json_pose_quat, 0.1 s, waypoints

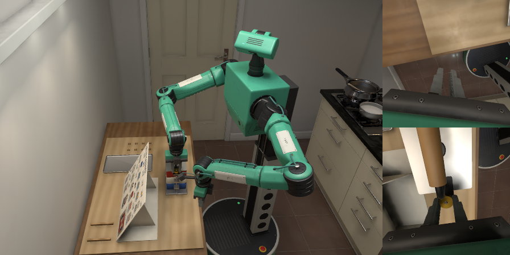R 485 108 185, 0 0 -100, -99 15 0, 25. L 439 398 241, 0 0 -100, -55 -83 0, 14. Base. Camera 760 1291 1308, -23 -79 -57, -96 27 2
{"right": {"position": [0.485, 0.108, 0.185], "rotation": [0.001, -0.653, 0.758, 0.000], "gripper": 0.025}, "left": {"position": [0.439, 0.398, 0.241], "rotation": [0.000, 0.957, -0.289, 0.001], "gripper": 0.014}, "base": [0.000, 0.000, 0.000]}

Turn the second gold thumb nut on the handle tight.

{"right": {"position": [0.484, 0.106, 0.184], "rotation": [0.001, -0.344, 0.939, -0.001], "gripper": 0.000}, "left": {"rotation": [-0.001, 0.957, -0.291, 0.002]}, "base": [0.000, 0.000, -0.001]}
